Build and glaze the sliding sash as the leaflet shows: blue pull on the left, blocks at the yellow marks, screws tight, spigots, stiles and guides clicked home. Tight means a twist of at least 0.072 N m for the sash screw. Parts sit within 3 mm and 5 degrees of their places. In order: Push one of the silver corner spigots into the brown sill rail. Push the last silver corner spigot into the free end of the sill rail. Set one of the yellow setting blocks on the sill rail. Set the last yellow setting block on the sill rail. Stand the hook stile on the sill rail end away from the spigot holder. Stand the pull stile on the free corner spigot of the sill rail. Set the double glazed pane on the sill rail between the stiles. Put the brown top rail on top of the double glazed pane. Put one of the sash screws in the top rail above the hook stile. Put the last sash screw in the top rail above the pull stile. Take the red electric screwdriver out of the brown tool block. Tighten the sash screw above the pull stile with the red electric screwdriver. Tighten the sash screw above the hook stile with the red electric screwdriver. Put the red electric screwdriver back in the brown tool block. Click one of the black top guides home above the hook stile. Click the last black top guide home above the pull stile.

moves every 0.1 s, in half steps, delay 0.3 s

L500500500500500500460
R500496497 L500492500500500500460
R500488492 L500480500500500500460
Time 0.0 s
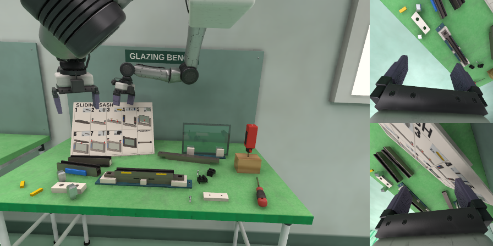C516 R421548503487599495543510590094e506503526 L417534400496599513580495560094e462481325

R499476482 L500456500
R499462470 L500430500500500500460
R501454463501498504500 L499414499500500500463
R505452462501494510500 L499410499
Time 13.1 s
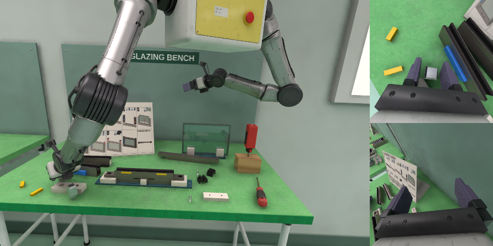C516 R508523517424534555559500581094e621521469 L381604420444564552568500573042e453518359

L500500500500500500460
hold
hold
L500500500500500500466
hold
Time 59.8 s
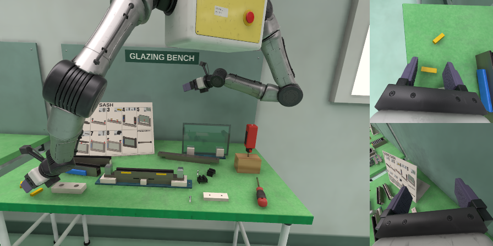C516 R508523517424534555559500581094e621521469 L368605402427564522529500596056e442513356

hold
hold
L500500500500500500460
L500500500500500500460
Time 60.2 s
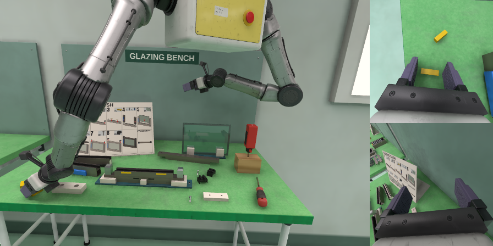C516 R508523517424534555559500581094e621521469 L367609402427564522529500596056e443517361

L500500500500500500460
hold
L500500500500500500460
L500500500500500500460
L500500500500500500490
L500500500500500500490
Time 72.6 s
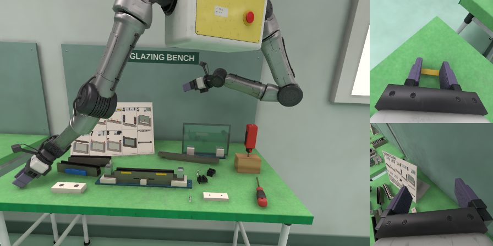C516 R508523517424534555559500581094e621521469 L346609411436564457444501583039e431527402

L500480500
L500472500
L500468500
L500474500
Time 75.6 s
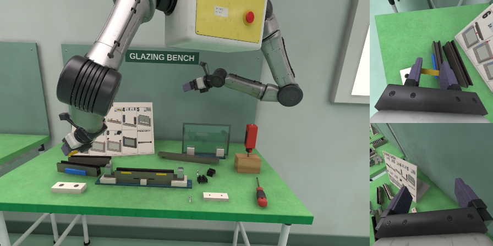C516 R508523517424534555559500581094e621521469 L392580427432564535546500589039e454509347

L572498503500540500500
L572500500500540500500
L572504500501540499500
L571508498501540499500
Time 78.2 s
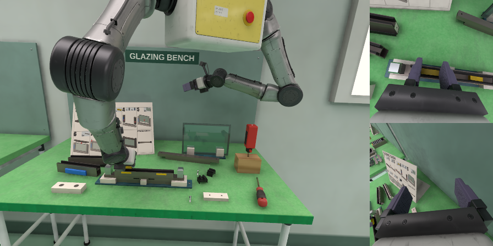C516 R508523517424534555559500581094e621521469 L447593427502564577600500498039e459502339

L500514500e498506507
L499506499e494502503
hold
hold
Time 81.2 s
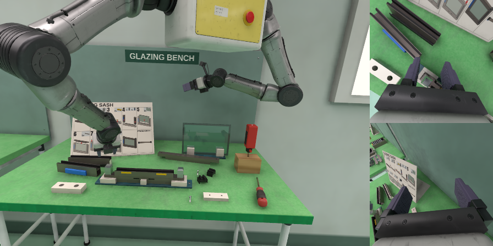C516 R508523517424534555559500581094e621521469 L421585435471578555587498549047e426496347

L470506529499462499500
L475510529500460500500
L478512529500460503500
L485514531501462504500
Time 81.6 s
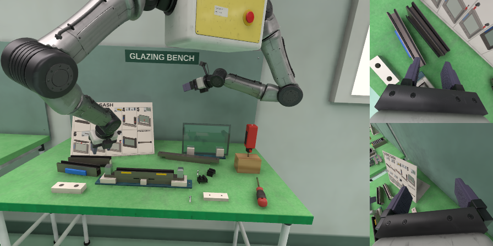C516 R508523517424534555559500581094e621521469 L413585441460581543571498570047e427503353

L490514530503462506500
L494516528503462509500
L498518527501462510500
L501520527501462510500
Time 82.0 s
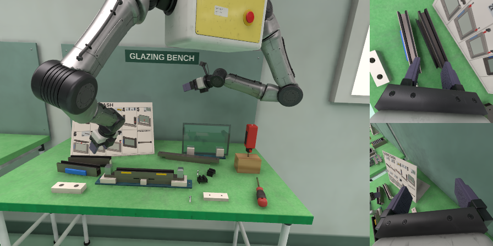C516 R508523517424534555559500581094e621521469 L408588447449580530549498587047e435513361

L504520527503464511500e563544562
L505520526501466513500
L508520523500468511500
L505514517500474508500
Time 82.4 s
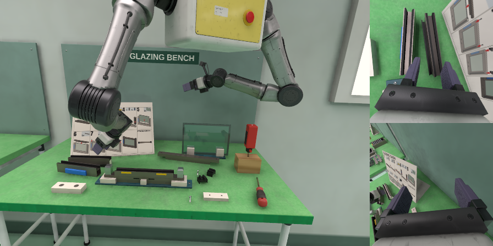C516 R508523517424534555559500581094e621521469 L407591453438577516523499597047e447524372

L503508511500484506500
hold
L500502500499498501500
L500500500
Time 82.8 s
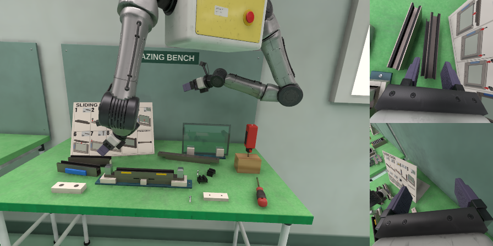C516 R508523518424534555559500581094e621521469 L409595458430571501501499600047e457530384

hold
hold
L497506500
L496512499
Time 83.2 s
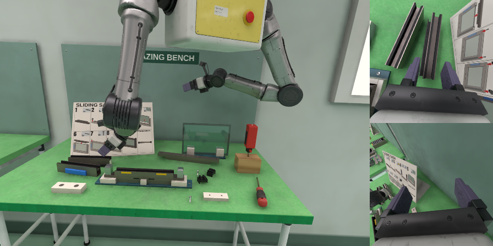C516 R508523517424534555559500581094e621521469 L409596458429570498498500600047e458531386

L493524501
L490534501
L490538501501500499500
L489536500
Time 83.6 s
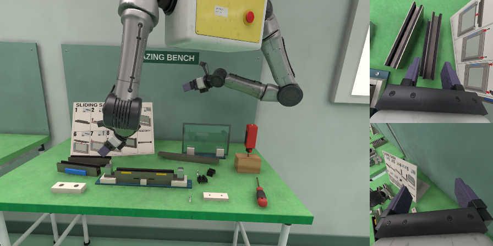C516 R508523517424534555559500581094e621521469 L408597458429570499498500600047e457531387

L492528500
L494518500
L500510500
L500504500
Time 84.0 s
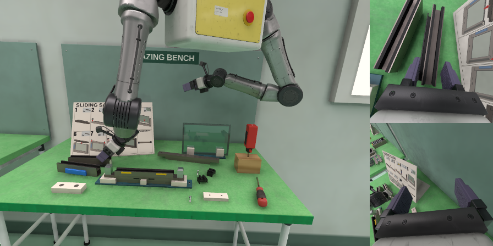C516 R508523517424534555559500581094e621521469 L406604459429571499498500600047e456532390

L501502501500500500460
L501502501500500500460
L501502501501500499460
L500502500
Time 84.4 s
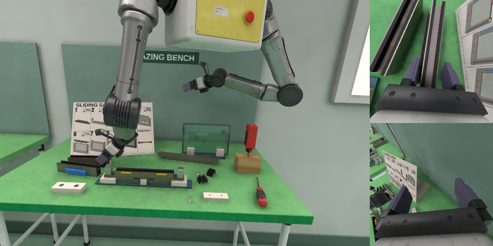C516 R508523517424534555559500581094e621521469 L405606458429571499498500600047e456532391

hold
L500502503503500500461
L500502503
hold
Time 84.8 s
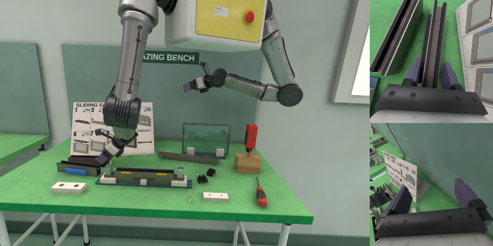C516 R508523517424534555559500581094e621521469 L405606458429571498498500600039e456532391

L500500503500500500500
L500494503
L499486501
L499474499
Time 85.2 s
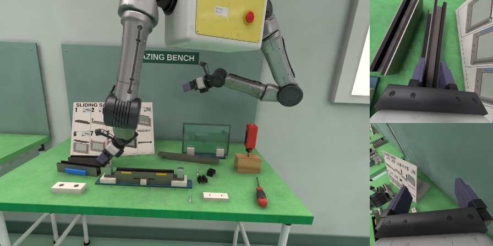C516 R508523517424534555559500581094e621521469 L405606458429571499498500600030e456532391

L499466499
L500468500
L500478500
L499488499
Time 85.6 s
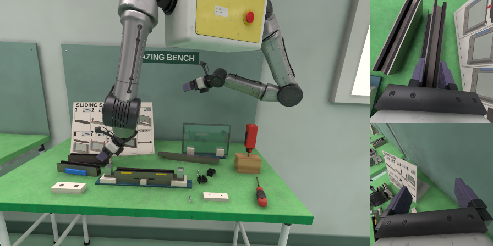C516 R508523517424534555559500581094e621521469 L406603459430571499498500600030e456532390

hold
hold
hold
L504490499501500496500
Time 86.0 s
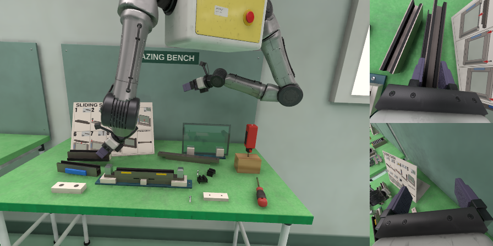C516 R508523517424534555559500581094e621521469 L406599458430571499498500600030e456531387

L511476497504500490500
L521458493506500480500
L530444491508498470500
L536434488508498465500
L540430487508500462500
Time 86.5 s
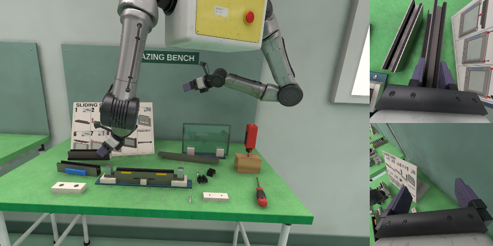C516 R508523517424534555559500581094e621521469 L407597458432574500498499600030e456531385

L546434484506502461500e501486460
L550438482506502461500
L554442481505502462500
L553444480503502460500
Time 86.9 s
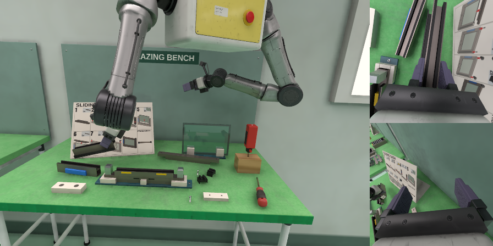C516 R508523517424534555559500581094e621521469 L414584456452587504496494600030e455528376

L557450478502502459500
L560452478502502459500
L563458476501504460500e516492482
L563462476501504460500
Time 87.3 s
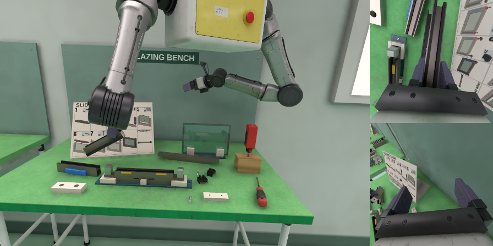C516 R508523517424534555559500581094e621521469 L424572452478597508496491599030e455525369

L567468474498504460500
L567470474498504460500
L567474474496506459500
L568478473496506459500e507490482
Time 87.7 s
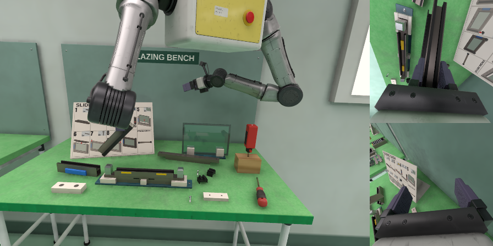C516 R508523517424534555559500581094e621521469 L437563447506599510495491599030e458523365

L568480473496506459500e483482474
L567484471495506460500e461474468
L564486471494506459500e451470469
L567488471492506460500e471476475
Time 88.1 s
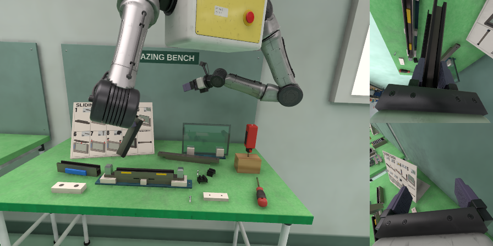C516 R508523517424534555559500581094e621521469 L451558442534594507497493600030e460521362

L573492469494504465500
L581496466495504472500
L590500460496502482500
L595502458499502490500e560478461
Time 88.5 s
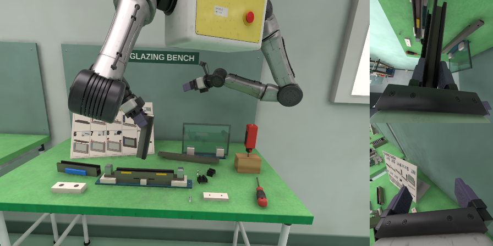C516 R508523517424534555559500581094e621521469 L464555437559581502500497600030e453516356

L597504456e566472459
L590506460e560470464
L563508473e540478475
L536508485e524488488
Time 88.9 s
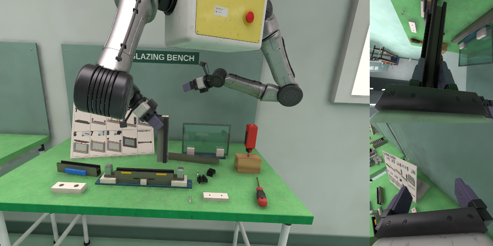C516 R508523517424534555559500581094e621521469 L482554429570571499502500600030e462512349

L513508493
L504504499
L500502500
hold
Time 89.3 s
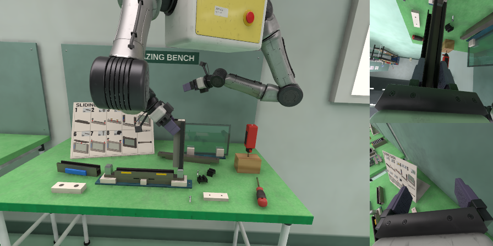C516 R508523517424534555559500581094e621521469 L496556423570571499502500600030e471508344

hold
L499500499
L497504500499500499500
L499508499
L500514500
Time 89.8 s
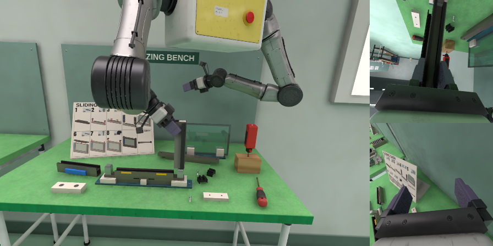C516 R508523517424534555559500581094e621521469 L497557423570571499502500600030e472508344

L500526500
L500534500
L500538500
L500536500e506508509
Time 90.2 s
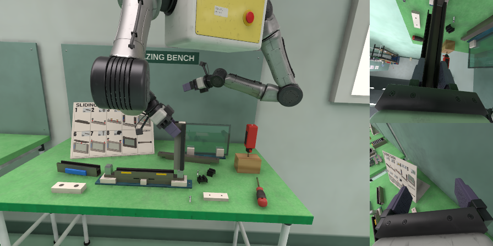C516 R508523517424534555559500581094e621521469 L497559423571571498502500600030e471508344

L499530501e507506507
L500520500e504504504
L499512499
hold
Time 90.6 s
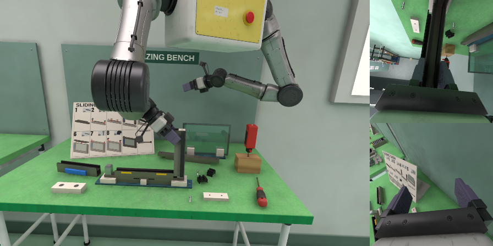C516 R508523517424534555559500581094e621521469 L497566423571571498502500600030e471510346

L500510500
hold
L500508500
L500500500500500500500
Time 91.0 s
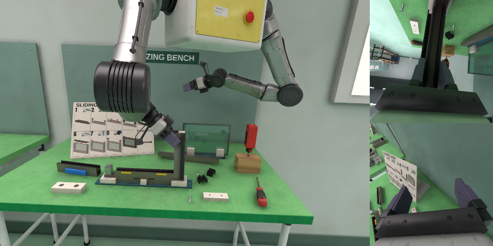C516 R508523517424534555559500581094e621521469 L497568423571570499502500600030e471510346

L500492500
L500490500
hold
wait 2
L500502500
